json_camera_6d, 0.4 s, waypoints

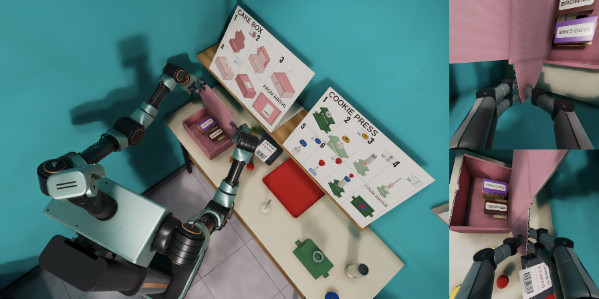R 68 -81 1387, -9 -22 97, 73 -68 -9, 0, tips 0 -8 144, 12 9 146, -12 5 145. L -122 -301 1485, 40 12 91, -69 69 21, 0, tips 0 8 144, 12 -7 146, -12 -7 146. Base. Camera 2238, 2 -42 -91
{"right": {"position": [0.068, -0.081, 1.387], "rotation": [-0.677, -0.702, -0.221, 0.731, -0.677, -0.090], "gripper": 0.000, "thumb": [0.000, -0.008, 0.144], "index": [0.012, 0.009, 0.146], "middle": [-0.012, 0.005, 0.145]}, "left": {"position": [-0.122, -0.301, 1.485], "rotation": [0.604, 0.712, -0.359, -0.690, 0.692, 0.211], "gripper": 0.000, "thumb": [0.000, 0.008, 0.144], "index": [0.012, -0.007, 0.146], "middle": [-0.012, -0.007, 0.146]}, "base": [0.000, 0.000, 0.000]}

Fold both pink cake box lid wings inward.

{"right": {"position": [0.069, -0.081, 1.386], "rotation": [-0.677, -0.699, -0.231, 0.730, -0.678, -0.086], "gripper": 0.000, "thumb": [0.000, 0.011, 0.134], "index": [0.012, -0.008, 0.138], "middle": [-0.012, -0.010, 0.137]}, "left": {"position": [-0.122, -0.301, 1.482], "rotation": [0.612, 0.707, -0.355, -0.683, 0.699, 0.213], "gripper": 0.000, "thumb": [0.000, -0.012, 0.133], "index": [0.012, 0.009, 0.138], "middle": [-0.012, 0.008, 0.138]}, "base": [0.000, 0.000, 0.000]}
